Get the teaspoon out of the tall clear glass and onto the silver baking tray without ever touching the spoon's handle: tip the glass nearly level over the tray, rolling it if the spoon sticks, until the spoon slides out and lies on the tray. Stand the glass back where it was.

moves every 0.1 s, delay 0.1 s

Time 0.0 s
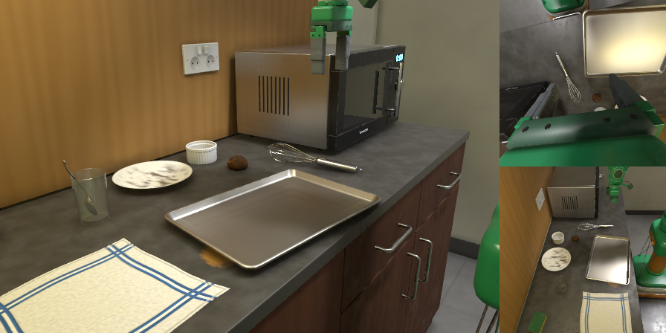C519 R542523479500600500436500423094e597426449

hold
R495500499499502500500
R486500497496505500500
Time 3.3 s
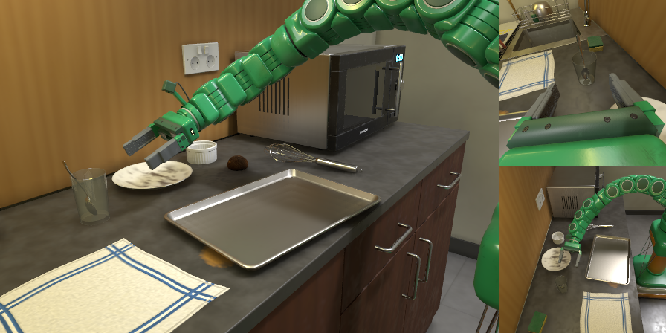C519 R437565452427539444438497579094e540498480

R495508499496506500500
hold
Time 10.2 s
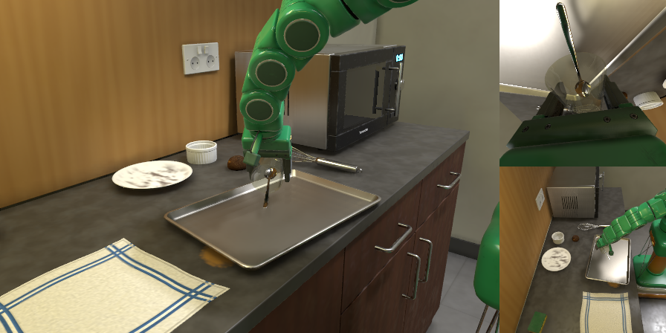C519 R508578460509586550401500517067e549480397

R499497497510500498500e499512483
R499497498509500498500e500512486
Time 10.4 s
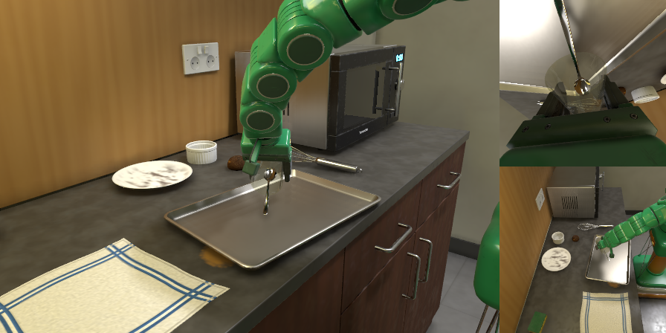C519 R508578460510582557401500517067e549483393

R500498499508500498500e499511488
R501499501507500499500e499509492
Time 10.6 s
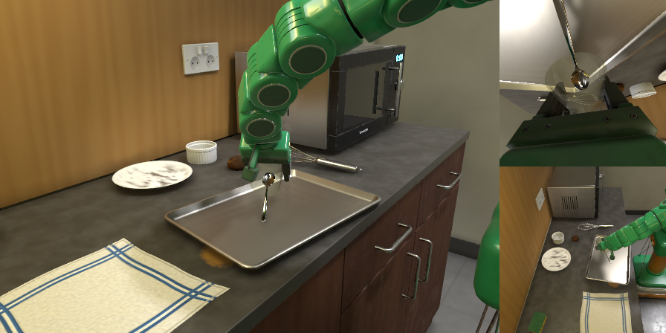C519 R507577459511577562401500517067e549485390

R501500503505500499500e498505496
R501500506503500500500e497502501
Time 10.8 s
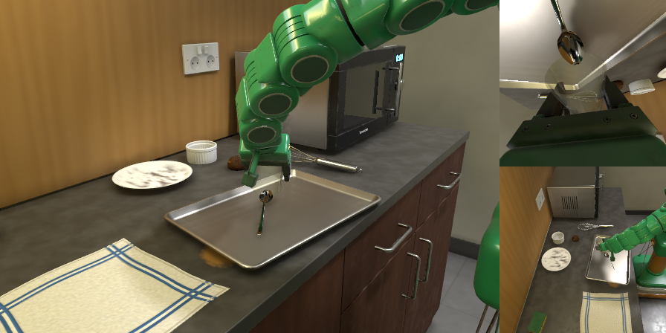C519 R508577460511574566401500517067e549487389

R501501509502500500500e497501504
R502501512502500500500e496501506
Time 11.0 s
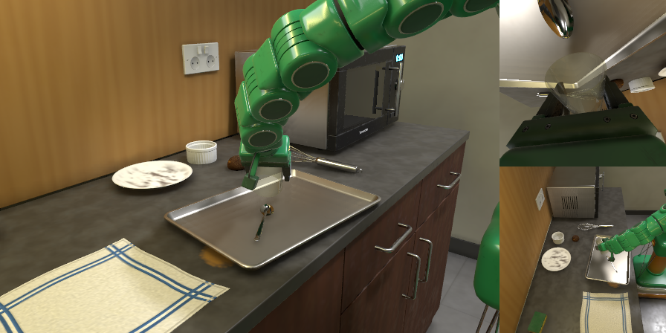C519 R508578461511573567401500517067e548487390

R503502514e494498509
R503502516501500500500e493496512
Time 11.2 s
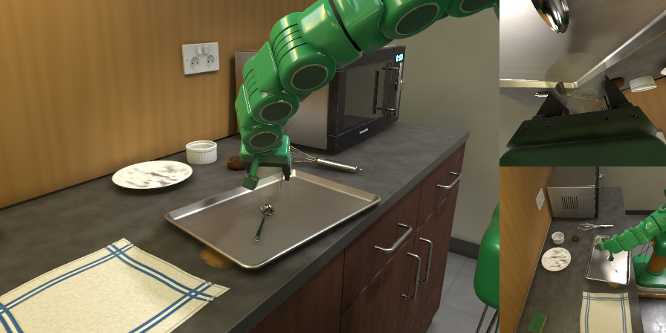C519 R508578464512572568401500517067e547487392

R504502516e495497513
R503502516
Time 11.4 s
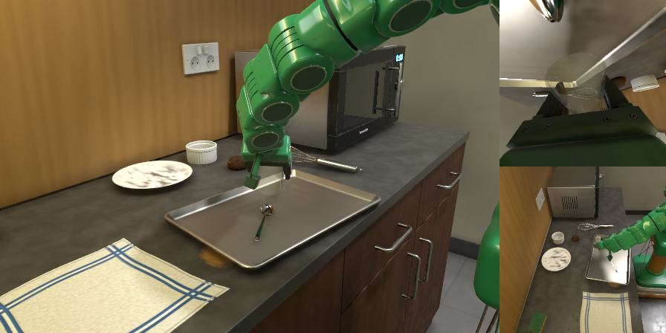C519 R509579468512572568401500517067e545486395

R503501514
R502500510
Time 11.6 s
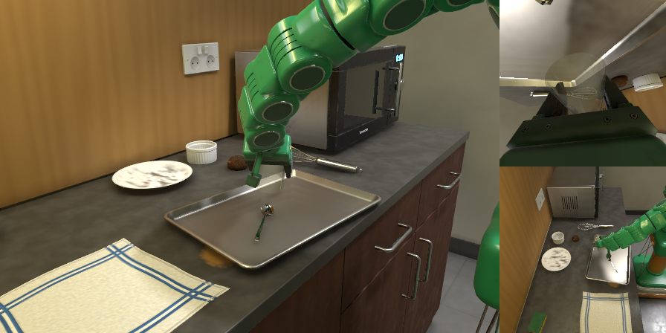C519 R509580472512572569401500517067e545486397

R502499505
R501499502
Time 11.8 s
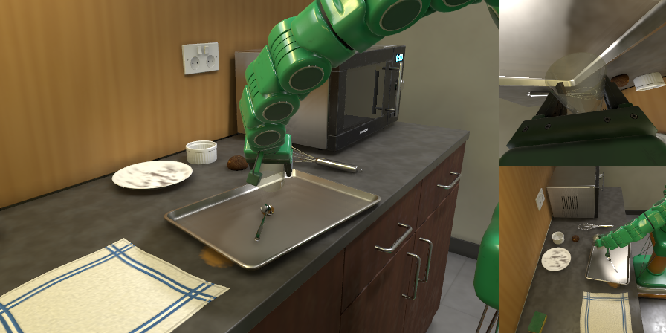C519 R510580473512572569401500517067e545486398

hold
hold
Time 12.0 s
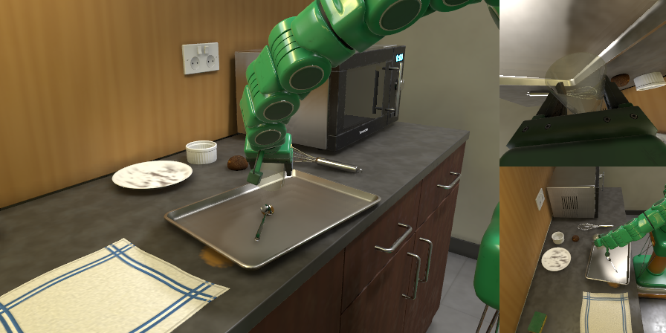C519 R510580474512572569401500517067e545486398

R498498498495500501500
R495496496490500502500
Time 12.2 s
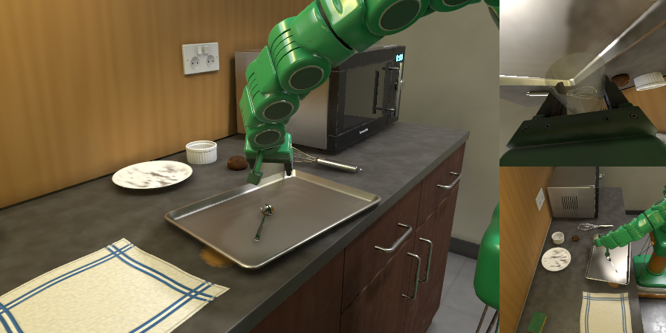C519 R510580474511572568401500517067e545484400

R492494494486501502500
R490494493484501503500
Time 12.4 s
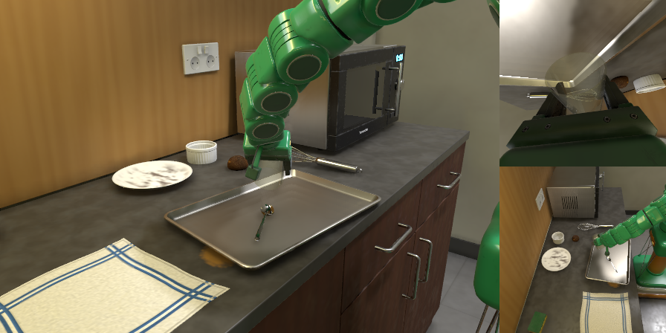C519 R508579473511579561401500517067e544478405

R488494493483501504500
R486493492482502504500
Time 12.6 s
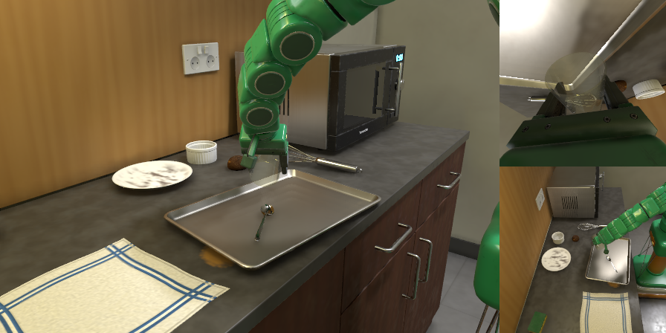C519 R506577471509586550402500518067e544472414

R484492490482503504500
R482493490482503504500
